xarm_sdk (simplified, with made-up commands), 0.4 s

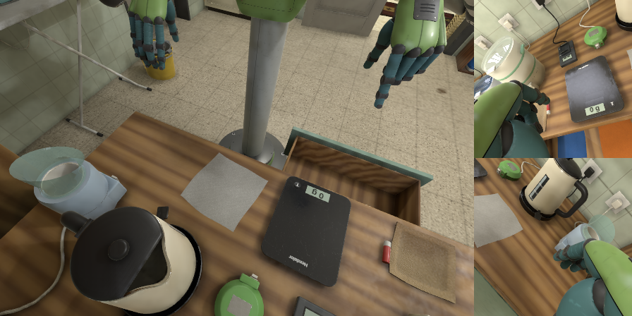R 494 -142 1098, 0 0 -100, 98 18 0, 96, tips 15 -12 123, 21 106 124, 4 102 125, -13 105 122, -28 104 102. L 494 309 1133, 0 0 -100, -98 -18 0, 72, tips 15 12 123, 16 -105 124, 6 -44 75, -10 -40 66, -21 -39 62. Camera 911 172 1388, -53 -16 -83, -33 94 2
right.set_servo_cartesian([493.5, -142.0, 1097.7, 180.0, 0.0, 100.1])
right.set_gripper_position(850)
right.move_thumb(14.9, -12.0, 123.1)
right.move_index(20.8, 105.6, 124.2)
right.move_middle(4.0, 101.7, 125.4)
right.move_ring(-12.5, 104.7, 121.9)
right.move_little(-28.1, 103.9, 102.5)
left.set_servo_cartesian([494.5, 309.2, 1133.2, 180.0, 0.0, -79.8])
left.set_gripper_position(638)
left.move_thumb(15.1, 12.3, 123.0)
left.move_index(15.6, -105.4, 123.8)
left.move_middle(6.1, -44.0, 74.9)
left.move_ring(-10.2, -40.0, 66.5)
left.move_little(-21.3, -38.9, 62.1)

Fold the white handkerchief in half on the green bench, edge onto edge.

right.set_servo_cartesian([493.5, -142.0, 1097.7, 180.0, 0.0, 100.2])
right.set_gripper_position(629)
right.move_index(15.8, 105.6, 124.2)
right.move_middle(5.9, 44.0, 77.8)
right.move_ring(-10.4, 39.9, 67.0)
right.move_little(-22.0, 40.1, 62.9)
left.set_servo_cartesian([494.5, 309.3, 1133.1, 180.0, 0.0, -79.8])
left.set_gripper_position(637)
left.move_thumb(15.0, 11.9, 123.1)
left.move_index(15.8, -105.6, 124.2)
left.move_middle(6.6, -43.2, 75.1)
left.move_ring(-10.3, -40.0, 66.1)
left.move_little(-21.3, -38.8, 60.8)
